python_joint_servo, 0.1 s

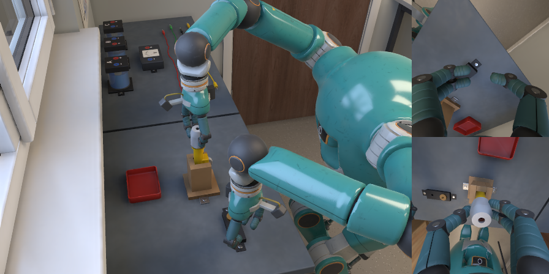R joints 158 28 -100 61 129 -93 136, 526 75 173, -2 -2 -100, 28 -96 1, 28, tips 0 -23 145, 12 22 146, -12 22 147. L joints 146 97 -100 116 -69 88 97, 457 303 77, -2 -2 -100, 65 76 -3, 31, tips 0 25 130, 12 -23 131, -12 -24 131. Torso joints 275. Base. Camera 598 830 779, -9 -77 -63, -99 13 -2
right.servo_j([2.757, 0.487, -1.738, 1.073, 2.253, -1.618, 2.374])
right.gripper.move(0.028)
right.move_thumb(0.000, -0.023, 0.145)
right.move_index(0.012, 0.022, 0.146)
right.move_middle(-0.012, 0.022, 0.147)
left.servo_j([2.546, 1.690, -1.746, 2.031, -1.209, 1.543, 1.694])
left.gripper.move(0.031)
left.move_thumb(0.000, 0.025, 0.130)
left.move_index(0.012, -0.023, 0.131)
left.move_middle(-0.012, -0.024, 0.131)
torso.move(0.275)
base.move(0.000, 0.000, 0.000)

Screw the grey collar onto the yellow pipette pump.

right.servo_j([2.772, 0.487, -1.770, 1.076, 2.278, -1.598, 2.659])
right.gripper.move(0.013)
right.move_thumb(0.000, -0.008, 0.140)
right.move_index(0.012, 0.011, 0.142)
right.move_middle(-0.012, 0.009, 0.143)
